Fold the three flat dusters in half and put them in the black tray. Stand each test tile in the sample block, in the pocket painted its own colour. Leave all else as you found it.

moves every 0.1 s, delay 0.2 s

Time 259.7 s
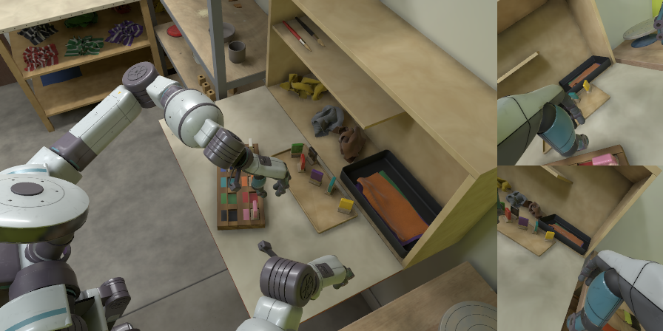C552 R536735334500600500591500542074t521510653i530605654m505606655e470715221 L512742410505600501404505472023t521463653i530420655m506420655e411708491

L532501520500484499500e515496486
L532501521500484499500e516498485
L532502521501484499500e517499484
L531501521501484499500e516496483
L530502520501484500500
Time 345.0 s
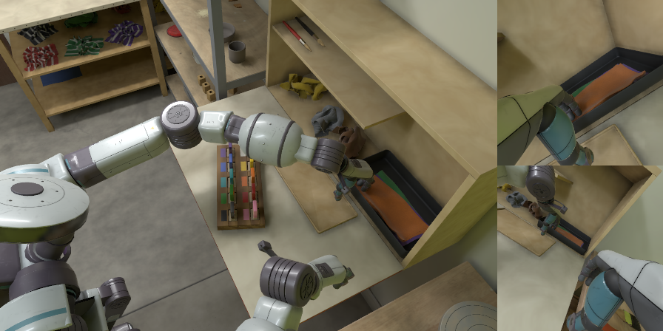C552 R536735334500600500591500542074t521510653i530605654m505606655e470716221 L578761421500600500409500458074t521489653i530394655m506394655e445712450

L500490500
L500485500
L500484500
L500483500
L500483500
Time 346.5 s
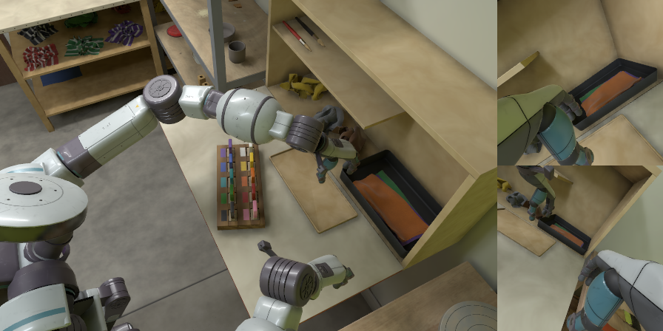C552 R536735334500600500591500542074t521510653i530605654m505606655e470715221 L560741425504600501408504461074t521489653i530394655m506394655e433701466

L487494503e491494509
hold
hold
hold
hold
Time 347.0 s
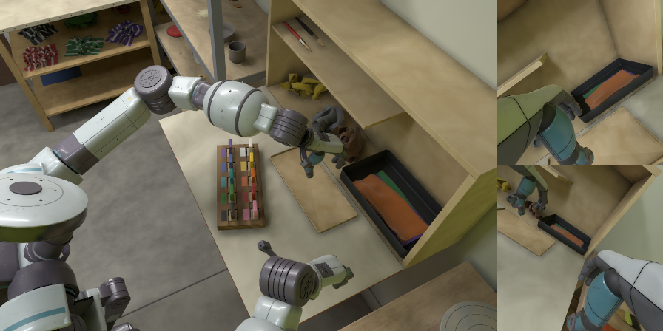C552 R536735334500600500591500542074t521510653i530605654m505606655e470715221 L553737427505600502407506463074t521489653i530394655m506394655e426699474

L490498507
L481497513500502501500
L473495520
L470495521499503501500e472497526
L467494523499503501500
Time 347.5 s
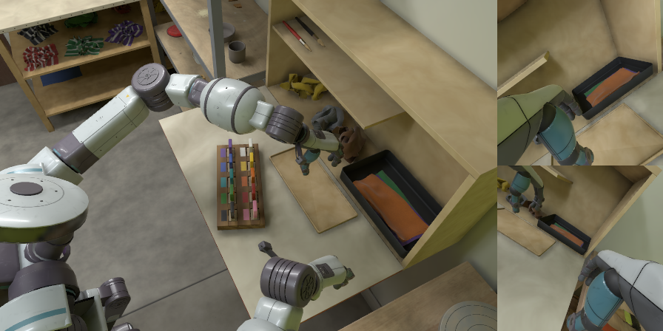C552 R536735334500600500591500542074t521510653i530605654m505606655e470715221 L548737430505600502407505464074t521489653i530394655m506394655e423699477

L464494525499503501500
L461493527499502501500
L459493529500502501500e461500528
L457493531500502502500e459500527
L456493531499503502500e456503527
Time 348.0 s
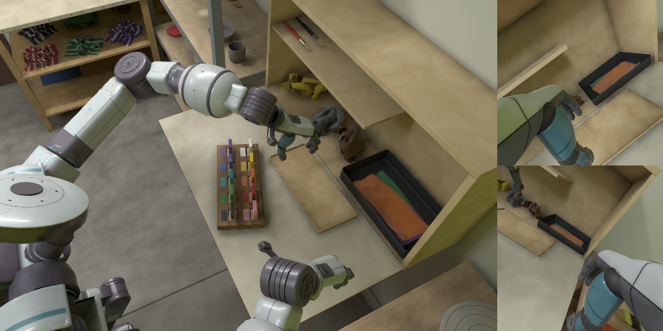C552 R536735334500600500591500542074t521510653i530605654m505606655e470715221 L531734442505600501405505468074t521489653i530394655m506394655e407699491

L454492532499503502500e453503526
L454493533
L454492533500502501500
L454493532499503501500
L454492532499503502500e451506517
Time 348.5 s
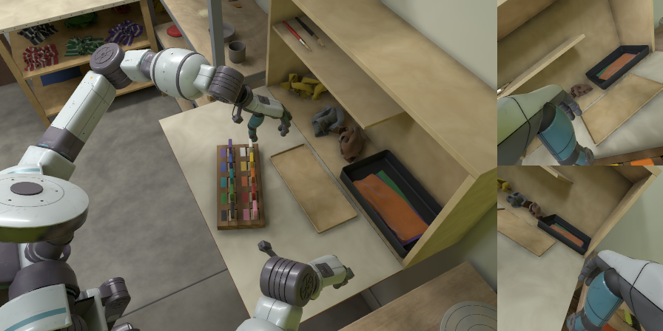C552 R536735334500600500591500542074t521510653i530605654m505606655e470715221 L508730458503600501404503472074t521489653i530394655m506394655e385700505

L454493532499503502500e452505514
L456492531500502502500e454507512
L458493530500502501500e456509510
L460494528500502502500e458509508
L462494527500503502500e460508506
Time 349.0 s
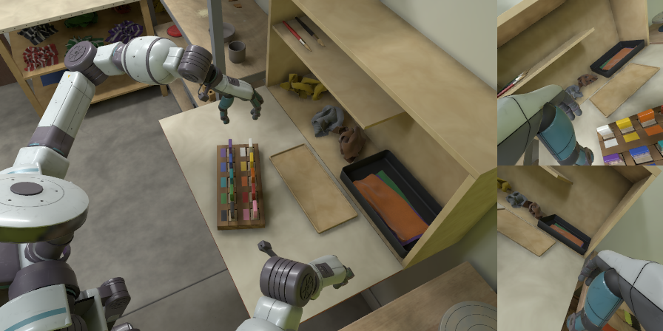C552 R536735334500600500591500542074t521510653i530605654m505606655e470715221 L486726474502600500403502477074t521489653i530394655m506394655e360704513

L465494525500503502500e465507504
L469494523499503501500
L472495520499502501500
L477497516500502501500
L486498510
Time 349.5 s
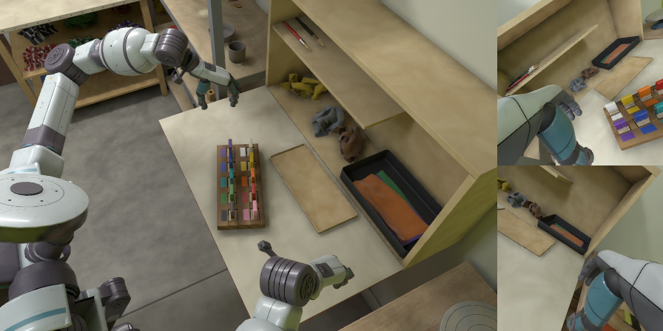C552 R536735334500600500591500542074t521510653i530605654m505606655e470715221 L468723486501600500402501481074t521489653i530394655m506394655e341708516

L495499504500501501500
hold
hold
hold
hold
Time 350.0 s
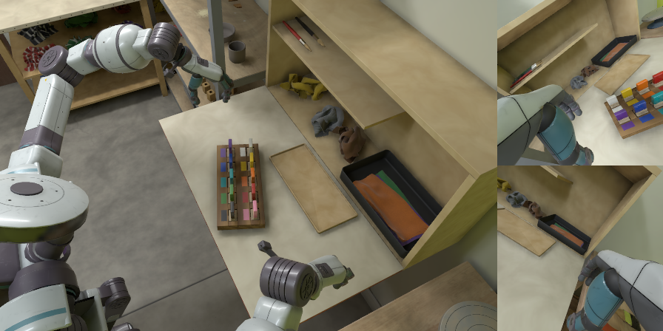C552 R536735334500600500591500542074t521510653i530605654m505606655e470715221 L463723490500600500401500483074t521489653i530394655m506394655e335711517

hold
hold
hold
hold
hold
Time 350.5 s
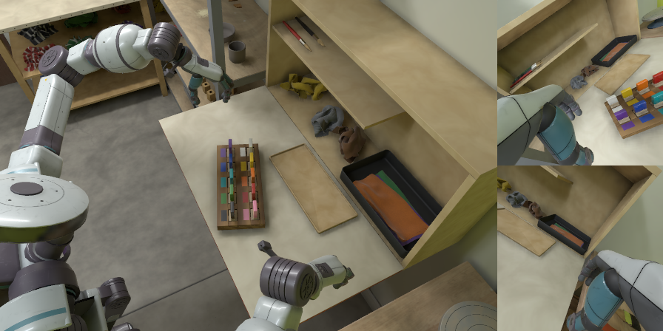C552 R536735334500600500591500542074t521510653i530605654m505606655e470715221 L463723490500600500401500483074t521489653i530394655m506394655e335711517

hold
hold
hold
hold
hold
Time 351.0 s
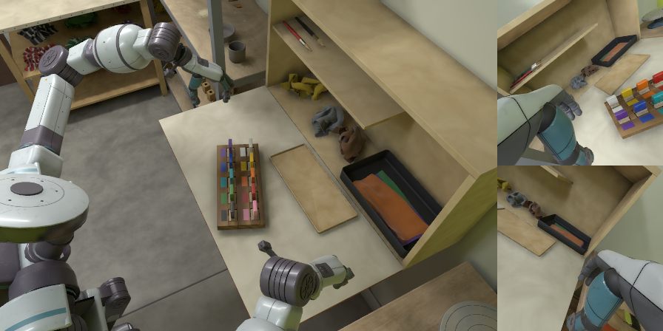C552 R536735334500600500591500542074t521510653i530605654m505606655e470715221 L463723490500600500401500483074t521489653i530394655m506394655e335711517

done
